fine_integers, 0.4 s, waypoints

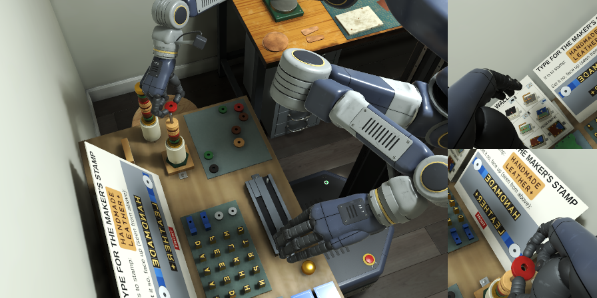R 543 -165 1078, -16 23 -96, 83 56 0, 16, tips 17 25 106, 17 67 108, 6 45 65, -11 43 57, -22 41 52. L 421 320 1260, 25 -4 -97, -95 16 -26, 96, tips 15 12 123, 21 -106 124, 4 -106 125, -13 -107 122, -28 -104 102. Base. Camera 669 549 2022, -19 -50 -85, -94 35 0
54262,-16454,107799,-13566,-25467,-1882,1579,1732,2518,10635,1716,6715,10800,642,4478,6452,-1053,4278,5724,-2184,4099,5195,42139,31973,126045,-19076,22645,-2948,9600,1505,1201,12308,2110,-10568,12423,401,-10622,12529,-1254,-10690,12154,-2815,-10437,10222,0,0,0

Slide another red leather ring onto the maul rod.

54497,-16470,107434,-13595,-25510,-1926,57,1732,2718,10535,1821,6177,10592,643,4476,6535,-1071,4302,5713,-2115,4020,5171,42034,31934,126085,-19073,22645,-2950,9600,1505,1200,12308,2110,-10568,12423,401,-10621,12529,-1254,-10690,12154,-2815,-10437,10222,-8,4,-1
